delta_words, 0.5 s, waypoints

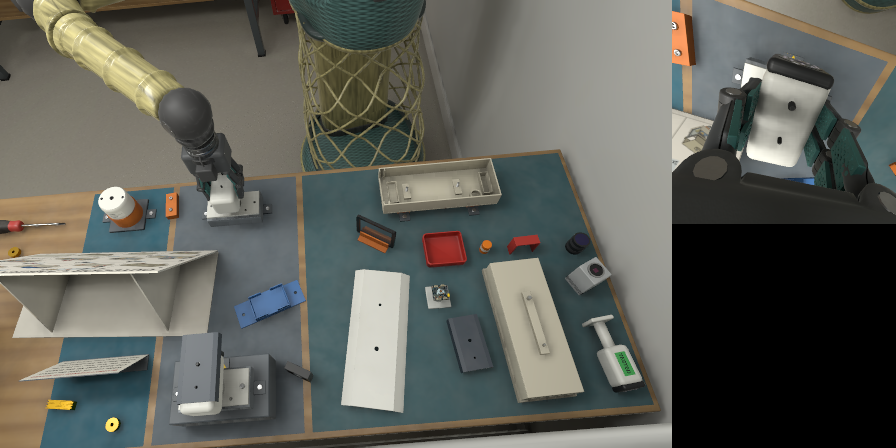R -284 782 502, 0 100 0, 100 0 7, 54. Camera 1741, -5 89 46, 100 5 0

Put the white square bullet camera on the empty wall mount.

R left 1 down 4 cw 1 close 10
